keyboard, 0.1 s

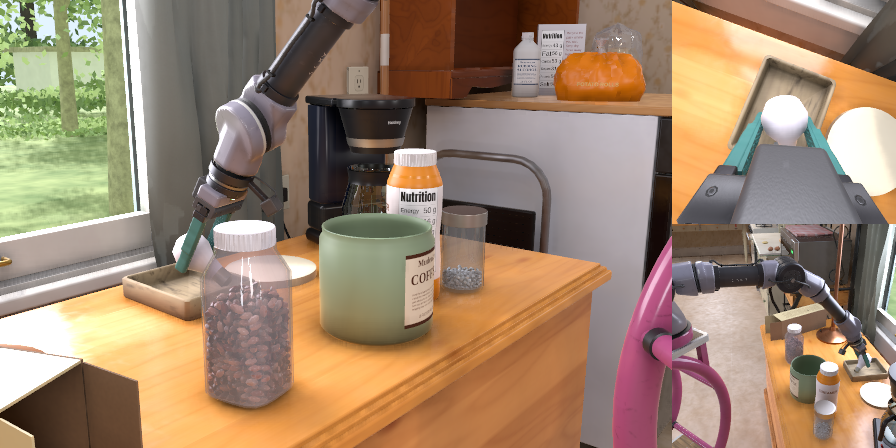R -228 314 1092, -42 89 19, 43 1 90, 54. Camera 383, 0 23 97, 100 0 0

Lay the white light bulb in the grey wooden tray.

> f5 x2
